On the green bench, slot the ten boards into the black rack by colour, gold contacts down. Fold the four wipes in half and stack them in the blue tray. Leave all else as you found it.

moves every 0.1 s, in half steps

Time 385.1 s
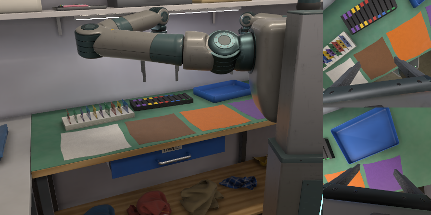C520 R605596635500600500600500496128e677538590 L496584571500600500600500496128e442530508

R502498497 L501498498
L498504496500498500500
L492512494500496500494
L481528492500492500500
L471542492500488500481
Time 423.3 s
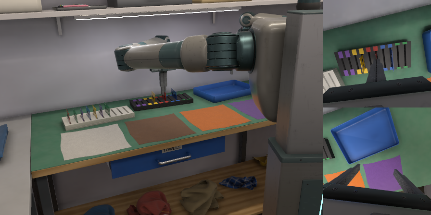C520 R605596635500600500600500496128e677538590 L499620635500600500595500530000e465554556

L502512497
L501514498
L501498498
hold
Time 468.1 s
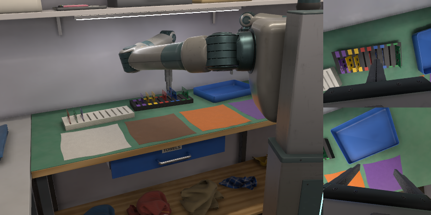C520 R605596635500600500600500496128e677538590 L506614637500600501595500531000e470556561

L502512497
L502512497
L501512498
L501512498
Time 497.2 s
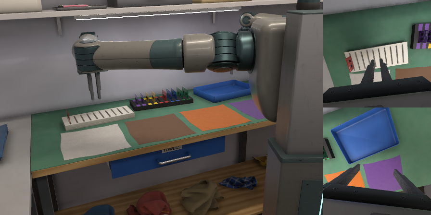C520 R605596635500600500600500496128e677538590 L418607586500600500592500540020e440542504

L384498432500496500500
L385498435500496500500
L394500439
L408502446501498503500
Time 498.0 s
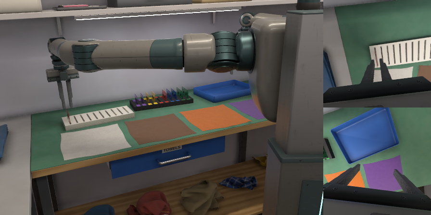C520 R605596635500600500600500496128e677538590 L391610571500600501591499542020e440541500

L495514494
hold
hold
hold
L501500498
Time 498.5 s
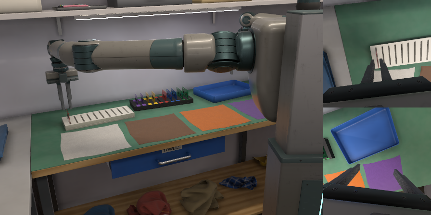C520 R605596635500600500600500496128e677538590 L390612571500600500591500542020e440541500

L501504498
L501514498
L502522497
L502528497
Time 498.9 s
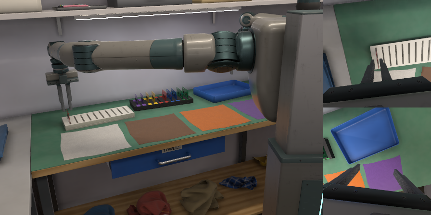C520 R605596635500600500600500496128e677538590 L390614571500600500591500542020e440542501

L502528497
L501522498
L501516498
hold
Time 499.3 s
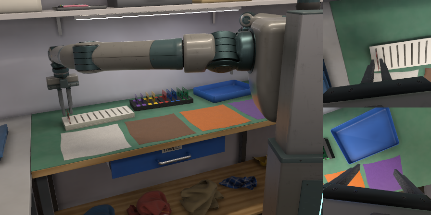C520 R605596635500600500600500496128e677538590 L390619571500600500591500542020e440542501

hold
hold
L502496497500500500481
hold
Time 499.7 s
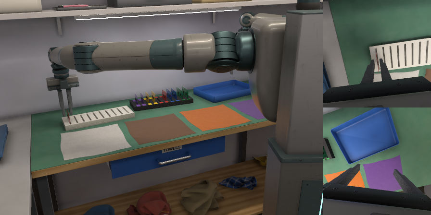C520 R605596635500600500600500496128e677538590 L390620571500600500591500542015e440543501

hold
L501498498
hold
hold
L501492498
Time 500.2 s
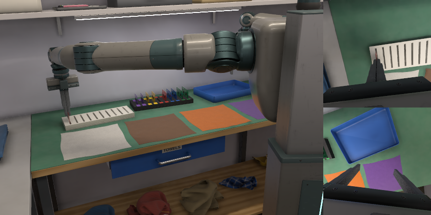C520 R605596635500600500600500496128e677538590 L390620571500600500591500542001e440543501

L501484498
L502468497
L502454497
L504438498
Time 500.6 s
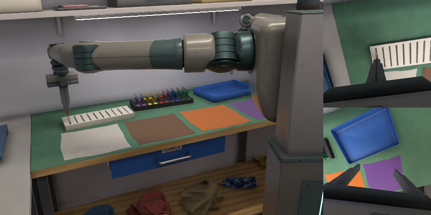C520 R605596635500600500600500496128e677538590 L390615571500600500591500542001e440542501

L507428500
L515428506
L524436512
L540452520
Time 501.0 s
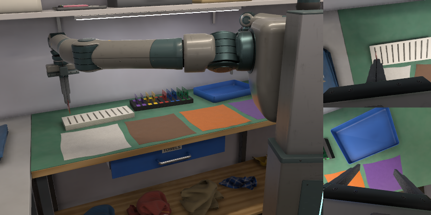C520 R605596635500600500600500496128e677538590 L392604572500600500591500542001e440540500

L553466529
L569480538
L583488545500502500500
L598494556
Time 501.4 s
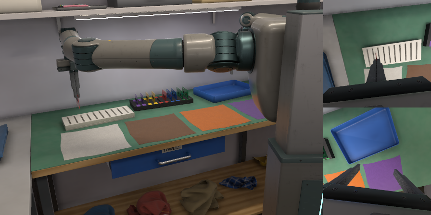C520 R605596635500600500600500496128e677538590 L403601579499600500591500542001e440540501

L609496564500504500500
L617498569501504498500e506514543
L622498570501506498500e507514549
L622496570501506498500e511518558
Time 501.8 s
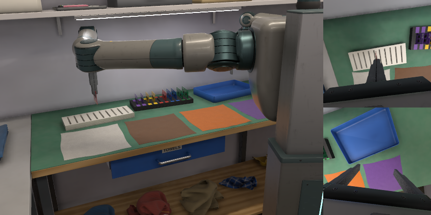C520 R605596635500600500600500496128e677538590 L422601590499600500592500539001e441542506

L623496571500506500500e514520564
L622496570500506500500
L622496570
L622496570501506498500
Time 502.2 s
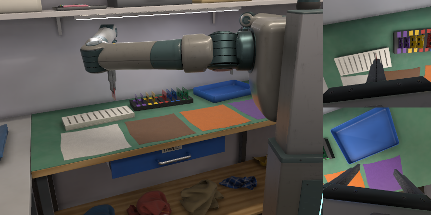C520 R605596635500600500600500496128e677538590 L441601602499600500593501537001e443545516

L622498570
L623498571501506498500
L623498571500506500500
L623496571500506500500e544518594
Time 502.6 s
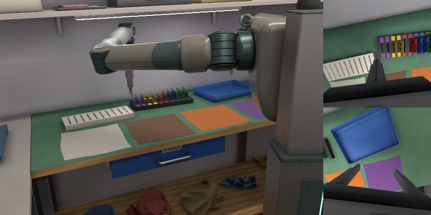C520 R605596635500600500600500496128e677538590 L461601614500600500594500534001e448549529

L622496570500506500500
L615496565
L609496564501504498500
L596496555
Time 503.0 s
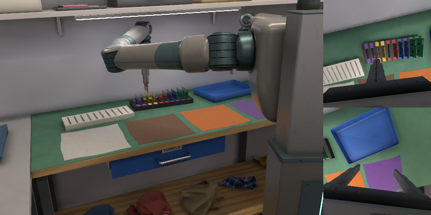C520 R605596635500600500600500496128e677538590 L479601625500600500595500531001e455551543

L585498547
L567504537
L553514529
L535528520
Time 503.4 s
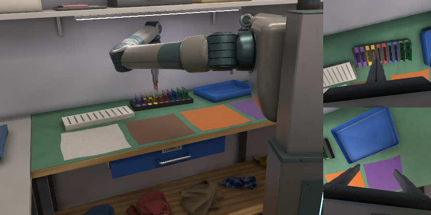C520 R605596635500600500600500496128e677538590 L489602632500600500595500531001e462553552

L524540512
L514548505
L507550500
L503540499
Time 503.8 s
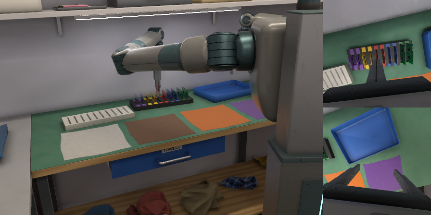C520 R605596635500600500600500496128e677538590 L492610633500600500595500531001e463556553

L502528497
L501514498
hold
hold
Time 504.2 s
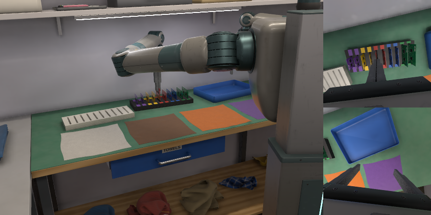C520 R605596635500600500600500496128e677538590 L492613633500600500595500531001e463558553

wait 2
L502498497
L503502495
L505508493
L503510495
L502512497
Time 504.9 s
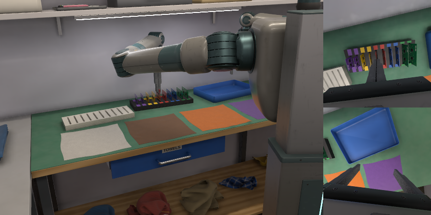C520 R605596635500600500600500496128e677538590 L492615633500600500595500531001e463559552

L501512498
L501512498
L502512497
L502512497
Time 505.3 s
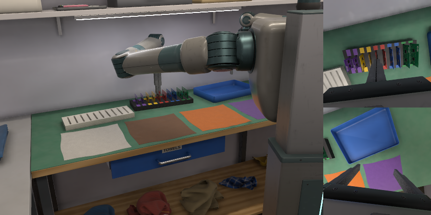C520 R605596635500600500600500496128e677538590 L492617633500600500595500531001e463560552

L502512497e504500505
L501512498
L501512498
L501512498
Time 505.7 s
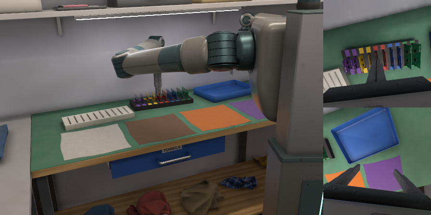C520 R605596635500600500600500496128e677538590 L492620633500600500595500531001e463560552

L502512497
L502516497
L501498498
hold
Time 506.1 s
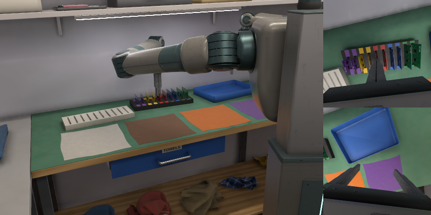C520 R605595635500600500600500496128e676538590 L492620633500600500595500531001e463560552

hold
hold
L502498497
hold
L502498497499500502519
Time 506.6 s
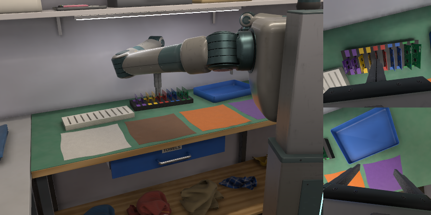C520 R605596635500600500600500496128e677538590 L492620633500600500595500531001e463560552

hold
hold
hold
hold
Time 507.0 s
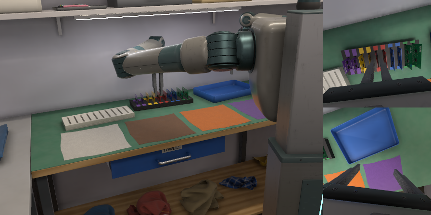C520 R605596635500600500600500496128e677538590 L492620633500600500595500531020e463560552

hold
R499500494500502500500 L504494498
R497500491500506500496 L504490498
R491504484500512500500 L502480497
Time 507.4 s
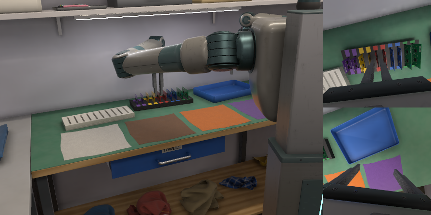C520 R604596635500600500600500495125e676538590 L492619633500600500595500531020e463560553

R486506478500518500494 L501472498
R479510471500524500500 L501462498
R472512466500528500495 L501456498500502500500
R469514461500532500500 L503452495500512500500
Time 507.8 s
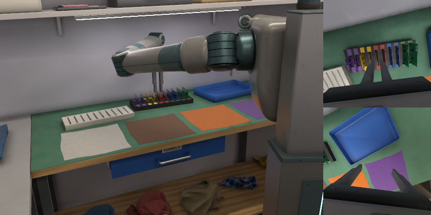C520 R601597631500600500599500483114e675539590 L492614633500600500595500531020e463558553

R467516460500534500495 L504452491500522500500
R468516458500536500500 L508458481500534500500
R470514459500536500495 L512464472500540500500
R470514459500534500500 L516478463500546500500
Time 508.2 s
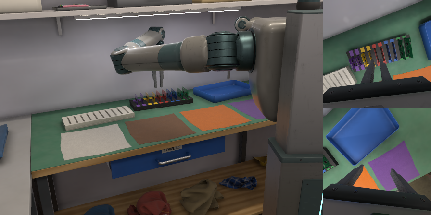C520 R596600625500600500593499464104e673541590 L493608631500600500599500515020e462555552

R467514460502534501495 L520486458500548500504
R467516460502534501500 L522496454500550500500
R467516460499536502495 L520498453500550500500
R468516458499536502500 L522500454500550500500
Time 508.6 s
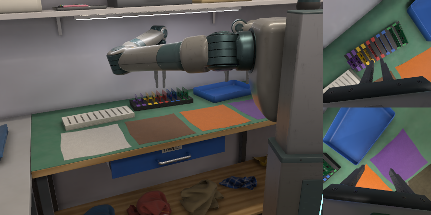C520 R591602619500600500586500449094e670543590 L495607625500600501600500491024e459555548

R468514458499536502495 L520500453500550500505
R468514458500534500500 L522502454500550500500
R467514460500534500495 L520504453498550499503e488498482
R467514460500534500500 L520506453498550499500e488496482
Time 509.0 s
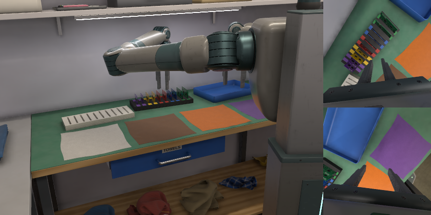C520 R585606612500600500572500431084e667545590 L499607617500600501592501460032e456555544

R469514461500534500495 L520508453498550499500e488494482
R468516458500534500500 L522508454500550500500
R470516459500536500495 L522510454500550500505
R470516459500536500500 L522510454500550500500
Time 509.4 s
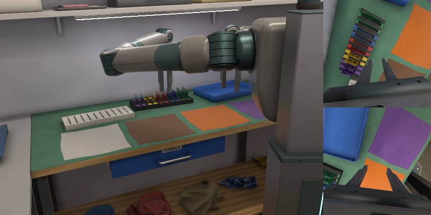C520 R579608606500600500557500418074e662547590 L502609610500600501577500436037e454554540

R469514461502536501495 L522512454500550500503
R467514460502534501500 L521512456500550500500
R467514460500534500495 L521512456500548500503
R468516458500534500500 L519514455499548502500
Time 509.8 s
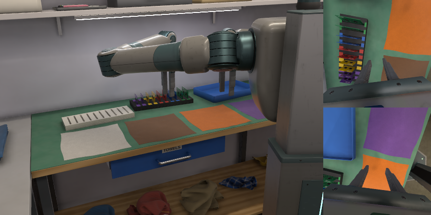C520 R574611600500600500539500408064e658549590 L505611603500600501556501417043e452554537

R468516458500534500495 L519514455499550502500
R470514459500536500500 L518514457500550500500
R467514460500536500496 L521514456498550499505
R469514461500534500500 L521514456498550499500
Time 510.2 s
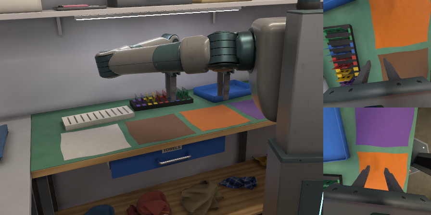C520 R568614593501600500520500402055e653551589 L508614596500600501531501405048e451555533

R469514461502534501496 L520514458498548499500
R472512463501530503500 L517512461500544500500
R476510468499526502500 L516510467500538500500
R483508476500520500500 L513508475500528500500
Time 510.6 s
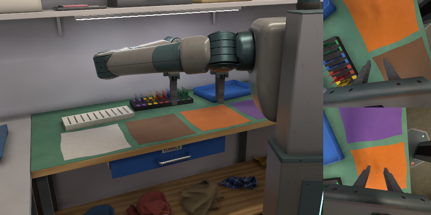C520 R563616588500600500503500400051e648554588 L511616590500600500506500400048e450555531

R489506485500514500500 L510504482500520500503
L505502489
hold
R502498497
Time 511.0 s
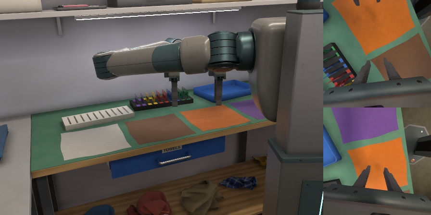C520 R561617586500600500496500400051e646555587 L512617588500600500497500400051e449555530

hold
hold
hold
R501498498
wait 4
R503496495
hold
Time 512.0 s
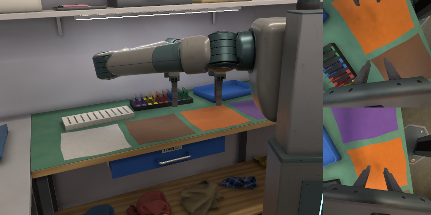C520 R562617586500600500497500400051e646555587 L512617587500600500497500400051e449555530

hold
hold
hold
B500500504
B500500515
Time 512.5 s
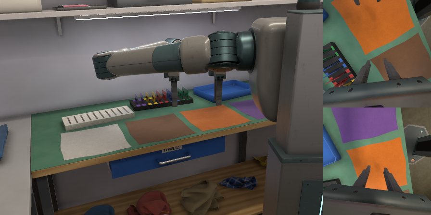C520 R561617585500600500497500400051e646555588 L511617587500600500498500400051e449555530

B500500531
B500500546
B500500558
B500500566
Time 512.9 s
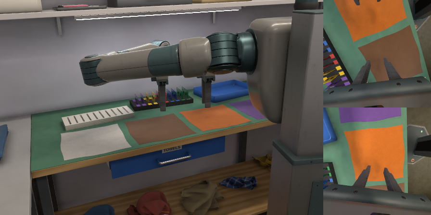C520 R544617577500600500512500401051e631555592 L494617572500600500512500401051e442555510

B500500570
B500500570
B500500566
B500500557
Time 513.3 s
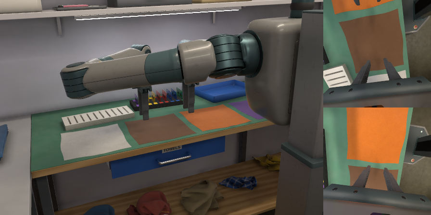C520 R524617563500600500531500405051e605555594 L476617547500600500532500405051e437555476

B500500544
B500500529
B500501513
B500506503
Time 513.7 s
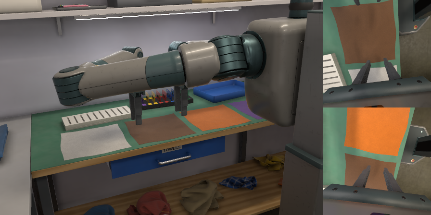C520 R517617557500600500538500408051e593554594 L470617538500600501538501408051e437555460

B502515499
B503526500
B504536500
B505545501
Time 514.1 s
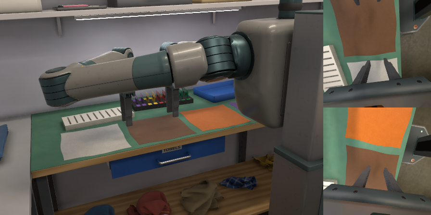C520 R505617553500600500538500408051e584555591 L459617535500600500538500408051e428555457

B506552501
B506557501
B507560501
B507561501
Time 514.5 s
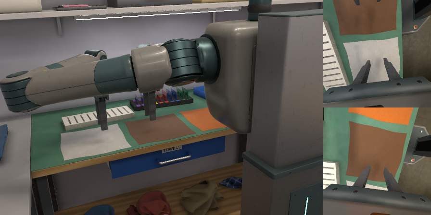C520 R481617546500600500538500408051e560555584 L434617527500600500539500408051e405555450

B507560501
B506557501
B505551502
B504544501
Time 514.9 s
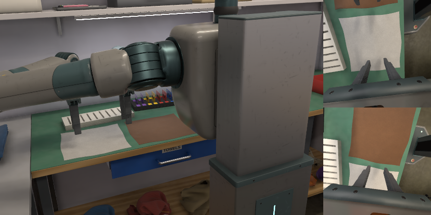C520 R458617539500600500539500408051e537555578 L411618520500600500539500408051e381555443

B504535501
B503525500
B502514500
hold
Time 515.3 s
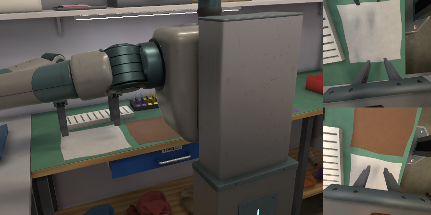C520 R449617537500600500539500408051e526554574 L403618518500600500539500408051e370555440

hold
hold
hold
hold
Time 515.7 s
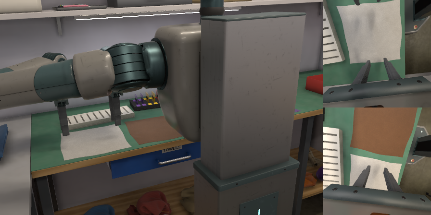C520 R449617537500600500539500408051e526554574 L403617518500600500539500408051e370555440

hold
hold
hold
R503500499 L503500499
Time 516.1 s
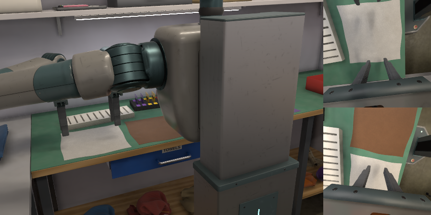C520 R449617537500600500539500408051e525555574 L403617518500600500539500408051e370555439

R501506498 L502504501
R501514498500502500500 L501512503500502500500
R503520499 L499520504
R502530501500504500500 L500530507500504500500
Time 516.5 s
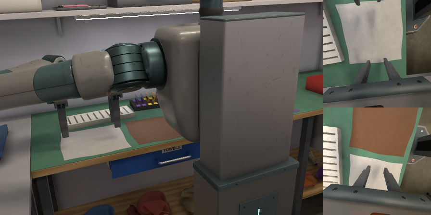C520 R449619537500600500538500408051e525556574 L403620518500600500538500408051e370556440

R502536501 L499536509
R502542501500504500500 L499542509500504500500
R502544501500504500500 L500542507500504500500
R503540499 L501540503
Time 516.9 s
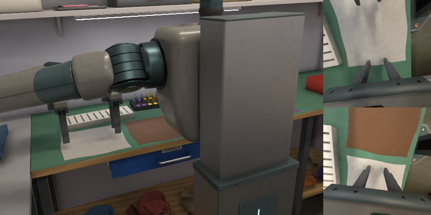C520 R449626537501600500536500407051e526559573 L402627520500600500536500407051e371559441

R503532499500504500500 L502532501502504501500
R503522499 L500522500
R503514499 L502514501
hold
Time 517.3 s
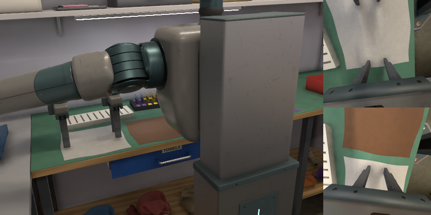C520 R449630537501600500535499406051e526562573 L402631520500600501535501406051e371560441

L503502499
hold
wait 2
R503500499 L501500498
R503504499 L501502498
